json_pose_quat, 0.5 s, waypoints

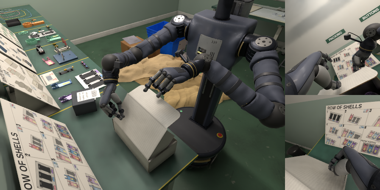R 705 -28 148, -13 65 -75, 99 1 -16, 0, tips 15 40 124, 18 51 126, 7 44 68, -10 41 60, -21 40 55. L 604 53 264, 68 -22 -70, -70 8 -71, 48, tips 15 -3 124, 15 -90 125, 6 -44 74, -10 -41 66, -22 -40 59. Base. Camera 962 373 670, -52 -54 -66, -71 70 -2
{"right": {"position": [0.705, -0.028, 0.148], "rotation": [0.301, -0.677, -0.644, -0.191], "gripper": 0.000, "thumb": [0.015, 0.040, 0.124], "index": [0.018, 0.051, 0.126], "middle": [0.007, 0.044, 0.068], "ring": [-0.010, 0.041, 0.060], "little": [-0.021, 0.040, 0.055]}, "left": {"position": [0.604, 0.053, 0.264], "rotation": [0.205, -0.592, 0.706, -0.330], "gripper": 0.048, "thumb": [0.015, -0.003, 0.124], "index": [0.015, -0.090, 0.125], "middle": [0.006, -0.044, 0.074], "ring": [-0.010, -0.041, 0.066], "little": [-0.022, -0.040, 0.059]}, "base": [0.000, 0.000, 0.000]}

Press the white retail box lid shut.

{"right": {"position": [0.693, -0.027, 0.141], "thumb": [0.015, 0.044, 0.122], "index": [0.017, 0.047, 0.124], "middle": [0.007, 0.044, 0.069], "little": [-0.020, 0.040, 0.055]}, "left": {"position": [0.589, 0.055, 0.231], "index": [0.015, -0.091, 0.125], "middle": [0.006, -0.044, 0.073], "ring": [-0.010, -0.041, 0.065], "little": [-0.022, -0.040, 0.060]}}
